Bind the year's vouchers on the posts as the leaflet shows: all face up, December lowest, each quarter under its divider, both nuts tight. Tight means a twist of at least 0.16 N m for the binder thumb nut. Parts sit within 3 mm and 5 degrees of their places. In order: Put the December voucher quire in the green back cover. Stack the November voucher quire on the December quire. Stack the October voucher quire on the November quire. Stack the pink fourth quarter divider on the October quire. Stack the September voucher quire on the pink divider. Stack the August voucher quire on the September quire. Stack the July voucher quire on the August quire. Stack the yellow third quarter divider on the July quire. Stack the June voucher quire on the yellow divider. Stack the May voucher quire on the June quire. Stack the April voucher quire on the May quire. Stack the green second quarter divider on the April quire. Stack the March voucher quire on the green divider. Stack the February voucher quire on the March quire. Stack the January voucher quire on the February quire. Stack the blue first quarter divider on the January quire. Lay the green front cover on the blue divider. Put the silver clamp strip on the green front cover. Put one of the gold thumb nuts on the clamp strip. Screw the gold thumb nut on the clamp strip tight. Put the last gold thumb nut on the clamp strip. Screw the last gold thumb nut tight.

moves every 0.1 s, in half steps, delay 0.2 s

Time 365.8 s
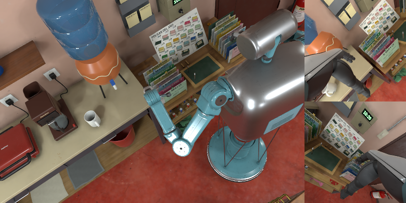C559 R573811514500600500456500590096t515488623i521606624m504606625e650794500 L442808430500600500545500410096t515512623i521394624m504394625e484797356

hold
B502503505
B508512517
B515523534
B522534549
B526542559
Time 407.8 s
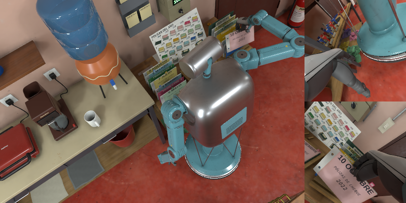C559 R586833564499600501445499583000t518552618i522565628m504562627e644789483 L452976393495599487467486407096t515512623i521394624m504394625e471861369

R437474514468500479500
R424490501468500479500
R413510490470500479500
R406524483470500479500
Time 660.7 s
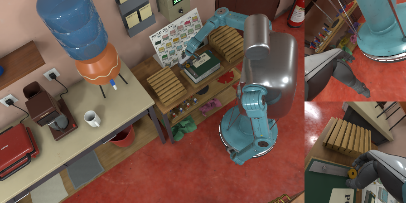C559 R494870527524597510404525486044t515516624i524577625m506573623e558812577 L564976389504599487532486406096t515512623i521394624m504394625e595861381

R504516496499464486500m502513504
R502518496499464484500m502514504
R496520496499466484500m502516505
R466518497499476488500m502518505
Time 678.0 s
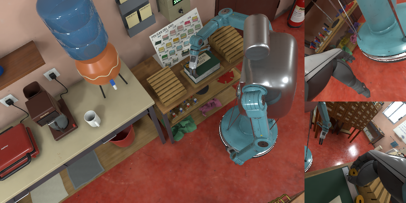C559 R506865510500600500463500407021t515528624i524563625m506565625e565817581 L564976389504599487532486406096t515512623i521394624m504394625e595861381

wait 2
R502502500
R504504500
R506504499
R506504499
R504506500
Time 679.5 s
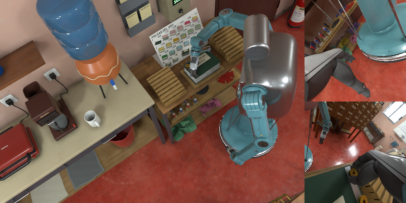C559 R507868510500600500463500407021t515528624i524563625m506565625e566819581 L564976389504599487532486406096t515512623i521394624m504394625e595861381

hold
Rt502514496
hold
R500502500500502498500
R500502500500512498500
R500502500500526500500
R502502500500546500500
R502502500500560500500
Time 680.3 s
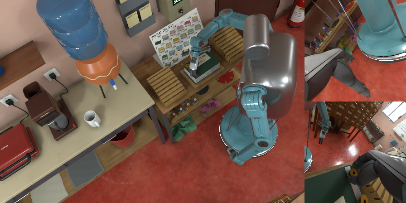C559 R507868510500600500460500409021t515528624i524563625m506565625e567819581 L564976389504599487532486406096t515512623i521394624m504394625e595861381

R500502500500566500500
R500502500500562500500
R500502500500540500500
hold
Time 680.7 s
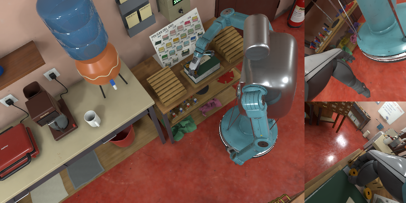C559 R507868510500600500428500431021t514528624i524563625m506565625e570821583 L564976389504599487532486406096t515512623i521394624m504394625e595861381

hold
R502502502500500500500
hold
Rt502510497i499495499m500494498
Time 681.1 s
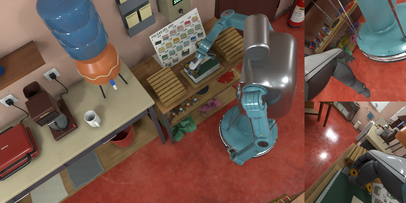C559 R507868510500600500417500445021t514528624i524563625m506565625e570823582 L564976389504599487532486406096t515512623i521394624m504394625e595861381

Rt501503499i500498499m500498499
R500502500t500499500i500501500m500501500
Rt500499500
Rt500498500i500502500m500501500
Rt500498500i500502500m500502500
Rt500494500i500507500m500506500
Rt501490500i500511500m500511499
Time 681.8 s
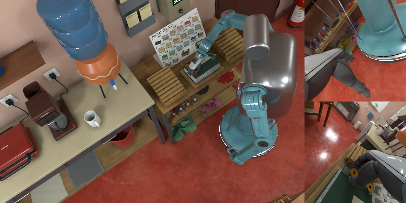C559 R507868510500600500417500445025t514526624i524565625m506567626e570823582 L564976389504599487532486406096t515512623i521394624m504394625e595861381

Rt501492500m500508499
Rm500504500
Ri500502500
hold
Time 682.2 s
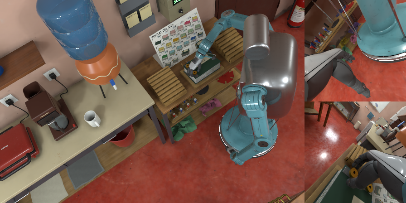C559 R507868510500600500417500445044t515517624i524576625m506577625e570823582 L564976389504599487532486406096t515512623i521394624m504394625e595861381

R500500500500500498500t500500501
R498506500507500489500
R494510499516500478500
R492512497520500472500
R492512497519500470500
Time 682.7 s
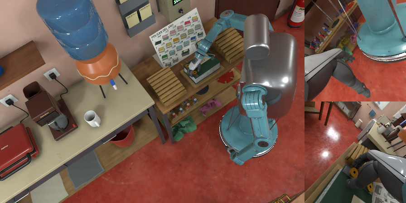C559 R507869510505600503417506445046t515516625i524577625m506577625e569822581 L564976389504599487532486406096t515512623i521394624m504394625e595861381

R490512499520500472500
R480510500518500474500
R456506500510500483500e452482456
R438502500505500493500
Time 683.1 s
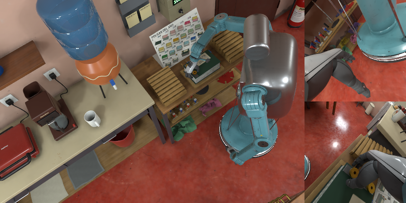C559 R506871510526595517421531448045t515517625i524577625m506577625e558820573 L564976389504599487532486406096t515512623i521394624m504394625e595861381

R463500495
R501500488
R524500494
R528500495t503501500
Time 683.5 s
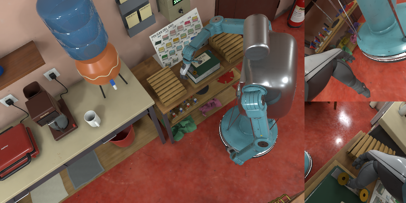C559 R498872510532593521423538449046t514516625i524577625m506577625e550817566 L564976389504599487532486406096t515512623i521394624m504394625e595861381

R525500490t506499500
R522500482t508499500
R516500474t510501500
R505500469t510504500
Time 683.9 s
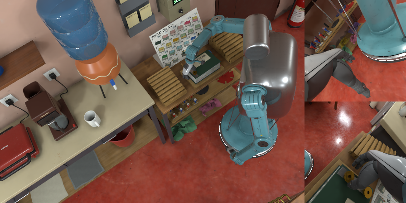C559 R502872509531593521423538449048t509514624i524577625m506577625e551818567 L564976389504599487532486406096t515512623i521394624m504394625e595861381

R493500470t509507500
R484498475t505510500
R479498486t500511500
R475500494t497510499
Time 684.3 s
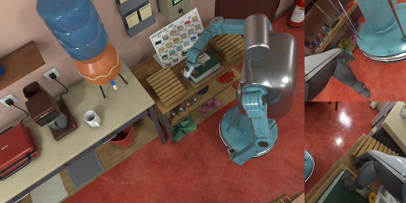C559 R503872504531593521423538449052t521510624i524577625m506577625e550819565 L564976389504599487532486406096t515512623i521394624m504394625e595861381

R476500506t495508499
R477500514t494505499
R484500522t492501500
R492502527t491498500
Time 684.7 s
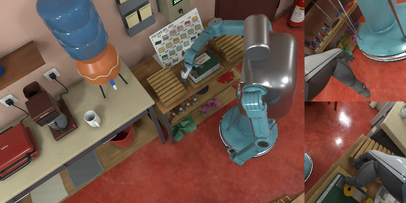C559 R499872503532593521423538449040t523522624i524577625m506577625e548818562 L564976389504599487532486406096t515512623i521394624m504394625e595861381

R503502528t491495501
R512502525t493492501
R522502518t496489501
R527504510t499488501
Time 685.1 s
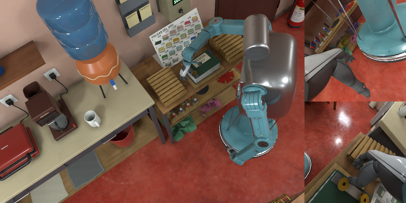C559 R497872507531593521423537449036t513526623i524577625m506577625e548818563 L564976389504599487532486406096t515512623i521394624m504394625e595861381

R528502497t502489501
R525502488t505491501
R518500480t508495501
R510500475t509499501
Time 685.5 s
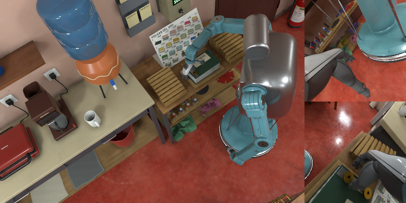C559 R502872509531593521423538449048t507514624i524577625m506577625e551818567 L564976389504599487532486406096t515512623i521394624m504394625e595861381

R501500472t509503501
R492500475t507507500e484494481
R482500482t505510500
R475498490t501512500
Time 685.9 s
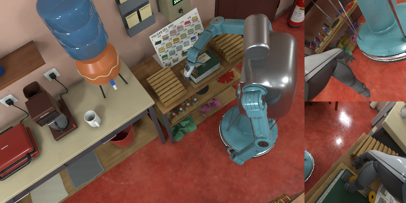C559 R503872504531593521423538449056t516506625i524577625m506577625e550819565 L564976389504599487532486406096t515512623i521394624m504394625e595861381

R474500500t498513500
R475500510t495511499
R480500518t493508499
R486502525t491504499
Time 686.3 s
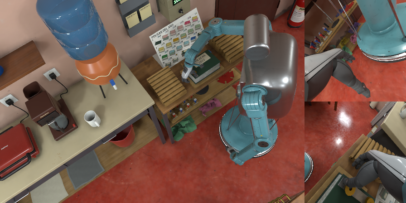C559 R499872502532593521423538449046t524516625i524577625m506577625e548818562 L564976389504599487532486406096t515512623i521394624m504394625e595861381

R497502530t489499500
R509502527t490495501
R518504522t492491501
R526504516t496487501
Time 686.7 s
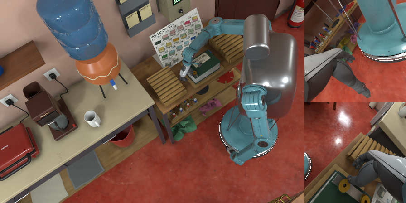C559 R497872506531593521422538449034t516528623i524577625m506577625e548818563 L564976389504599487532486406096t515512623i521394624m504394625e595861381

R529502505t500486501
R526502496t504487501
R517502492t507490501
Rt509494501
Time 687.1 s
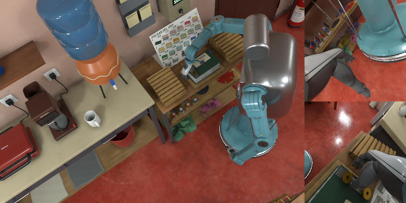C559 R501872509531593521423538449044t507518623i524577625m506577625e551818567 L564976390504599487532486406096t515512623i521394624m504394625e595861381

Rt509499501
Rt508502501
Rt507505501
Rt505507501
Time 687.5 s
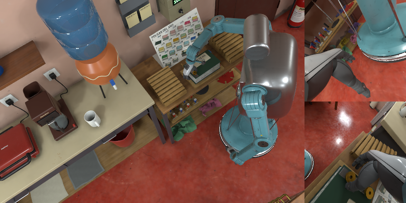C559 R502872509531593521423538449054t513508624i524577625m506577625e552818567 L564976389504599487532486406096t515512623i521394624m504394625e595861381

Rt504508500
R503500490t503509500
R506500481t503510499
R504500474t503511499
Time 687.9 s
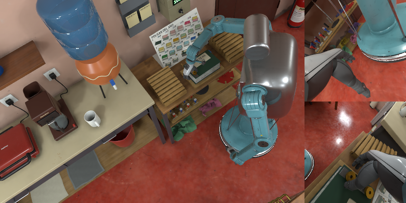C559 R503872509531593521423538449052t516510625i524577625m506577625e552818567 L564976389504599487532486406096t515512623i521394624m504394625e595861381

R495500472t502512499
R486500477t501513499
R478500484t498513499
R473498494t496510499
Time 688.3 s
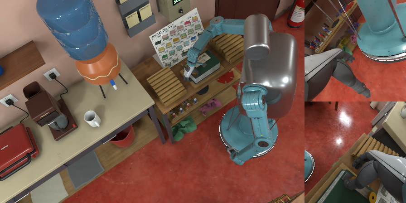C559 R503872504532593521423538449049t520513625i524577625m506577625e550819565 L564976389504599487532486406096t515512623i521394624m504394625e595861381

R474498504t494506499
R479500514t493501500
R482502520t492499500
R490502525t493496500
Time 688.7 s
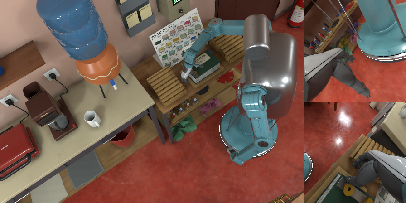C559 R499872503532593521423538449037t520525623i524577625m506577625e548819562 L564976389504599487532486406096t515512623i521394624m504394625e595861381

R500502526t494494500
R512500523t496491501
R520500518t498490501
R525502510t501488501
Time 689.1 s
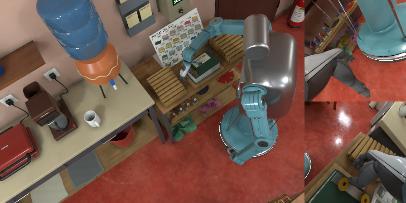C559 R497872507531593521423537449036t512526623i524577625m506577625e549818563 L564976389504599487532486406096t515512623i521394624m504394625e595861381

R526502502t503489501
R525500490t506491501
R520500480t508495501
R512500475t509498501e493496493
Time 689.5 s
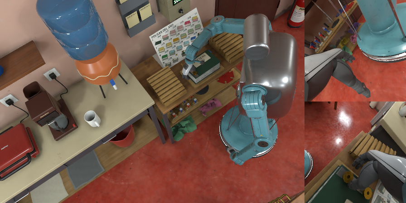C559 R501872509531593521423538449048t508514624i524577625m506577625e551819567 L564976389504599487532486406096t515512623i521394624m504394625e595861381

R502500474t508503501
R492498475t506506500
R484500477t504509500
R477500488t501511500
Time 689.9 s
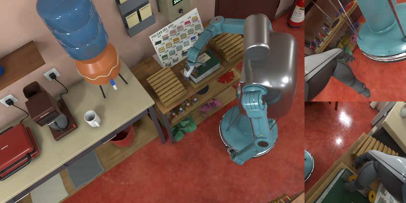C559 R503872505531593521423538449056t516506625i524577625m506577625e551818566 L564976389504599487532486406096t515512623i521394624m504394625e595861381

R474500496t498512500
R475500508t495512499
R479500516t494509499
R484500526t492506499
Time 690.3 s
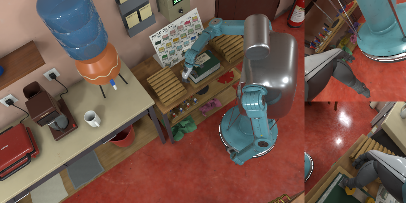C559 R499872502532593521423538449047t523515625i524577625m506577625e548818562 L564976389504599487532486406096t515512623i521394624m504394625e595861381

R493502529t490500500
R505502528t489496500
R516502525t490491501
R524504518t492487501
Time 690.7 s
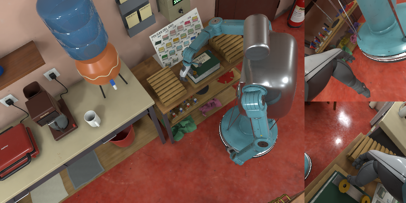C559 R497872506531593521422537449034t518528623i524577625m506577625e548818563 L564976389504599487532486406096t515512623i521394624m504394625e595861381

R527504508t497484502
R528502495t502486502
R525500486t505489501
R516500478t508495501
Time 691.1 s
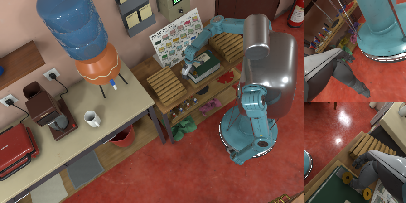C559 R501872509531593521423537449044t505518623i524577625m506577625e551818567 L564976389504599487532486406096t515512623i521394624m504394625e595861381

R506502475t509500501
R496500476t507503501
R490500477498500500500t506507500
R498496476494496505500t503510500
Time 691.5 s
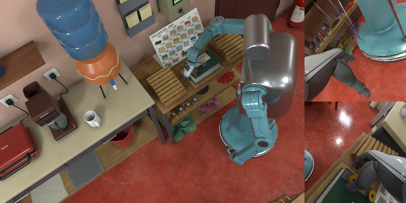C559 R504872505531593521423538449056t513506625i524577625m506577625e551819566 L564976389504599487532486406096t515512623i521394624m504394625e595861381

R514492475489490511500t501511499
R526490494486484517500t499508499
R534492519482482520500t497502500
R527492536482482520500
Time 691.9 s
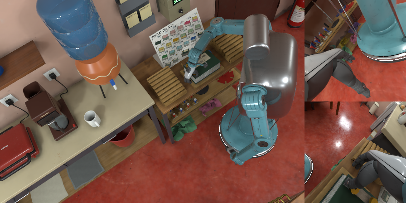C559 R504871500525595517424531443046t518516624i524577625m506577625e551820565 L564976389504599487532486406096t515512623i521394624m504394625e595861381

R514492539482482520500e562496561
R501492534482482520500
R495494531482482520500
R496496520487488513500
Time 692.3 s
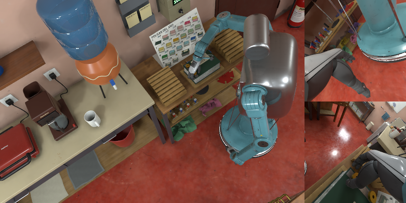C559 R508870507509599507429511431045t515517625i524577625m506577625e563821577 L564976389504599487532486406096t515512623i521394624m504394625e595861381

hold
hold
Rt500502500i500499500m500498500
R500500500500500500500t500507500i500493500m500493500
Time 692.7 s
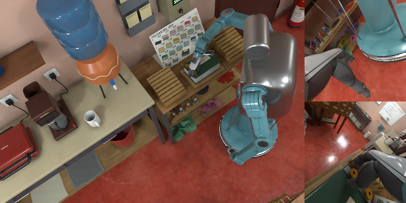C559 R507869510500600500434500425045t515517625i524577625m506577625e570821583 L564976389504599487532486406096t515512623i521394624m504394625e595861381

Rt500512500i500488500m500488500
Rt500512500i500488500m500488500
Rt500511500i499489500m500489500
Rt500504499i499498500m500498499
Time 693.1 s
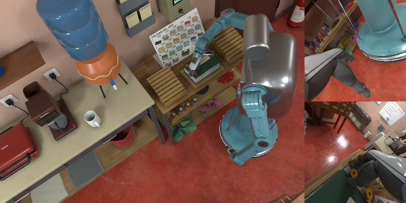C559 R507869510500600500434500425028t515525625i524568625m506568626e570821583 L564976389504599487532486406096t515512623i521394624m504394625e595861381

Rt501514495i499496498m499493496
Rt502524490i498491496m499488493
hold
Rt501518494i499492498m500488496
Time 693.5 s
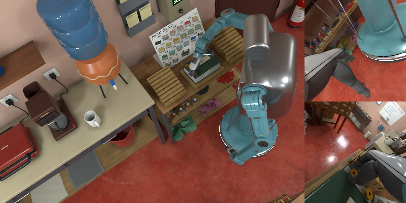C559 R507869510500600500434500425020t516529624i524563625m506566625e570821583 L564976389504599487532486406096t515512623i521394624m504394625e595861381

R498498500t501519494i499491498
R498498500500510500500
R498498500500522500500t501519495i499492498
R500498500500530500500t501519494
R500500500500532500500
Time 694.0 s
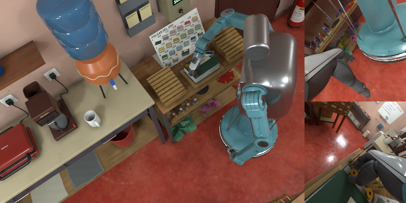C559 R507869510501600500430500428020t515529624i524562625m507565625e570821583 L564976389504599487532486406096t515512623i521394624m504394625e595861381

R498500500500532500500t503522493i498492497m499487495
R498498502500532500500t504525491i498491497m499485494
R498500502502532500500t505527490i498490496m499484493
R498500502502532500500
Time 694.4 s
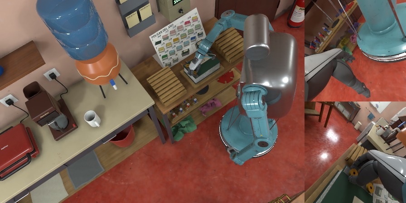C559 R507869509501600499416500446019t513529624i524561625m507566626e571823582 L564976389504599487532486406096t515512623i521394624m504394625e595861381

R500498502500524500500t506527490
R500498504500516500500t507527490
R500498504502512500500
R498500504502512500500
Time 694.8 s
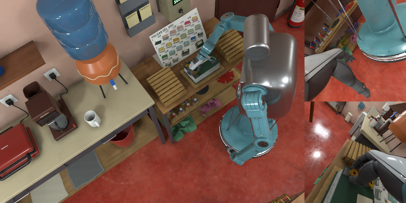C559 R507869509500600499407500463019t512530624i524561624m508566626e570826580 L564976389504599487532486406096t515512623i521394624m504394625e595861381

R498500504500512500500t509527490m498482493
R500498504500512500500
R500500500500498500500
hold
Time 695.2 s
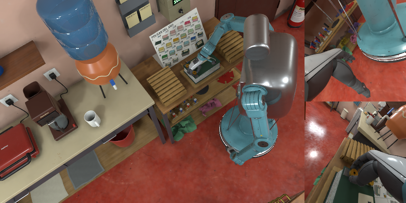C559 R507869509500600499404500470019t512530624i524561624m508567626e570827579 L564976389504599487532486406096t515512623i521394624m504394625e595861381

Rt510527490m498482492
hold
hold
R500500502502514500500
R500500500502526500500
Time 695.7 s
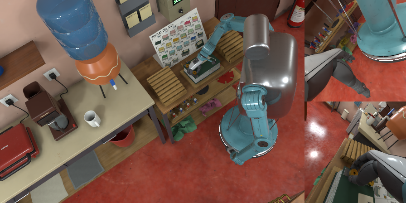C559 R507869509500600499405500468019t513529624i524561624m508566626e570827579 L564976389504599487532486406096t515512623i521394624m504394625e595861381

R500500500502522500500
R500500502t510528489i498492497m497482492
R500500502500502500500
hold
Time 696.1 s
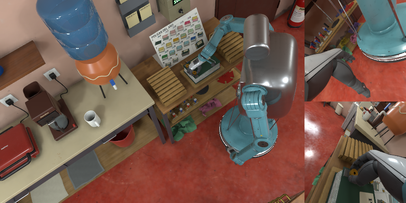C559 R507869509500600500402500479019t514529624i524560624m508566626e568829577 L564976389504599487532486406096t515512623i521394624m504394625e595861381

hold
Rt506521493i499493498m500486495
Rt502507498i500498499m500495498
Rt499499500i500501500m500501500
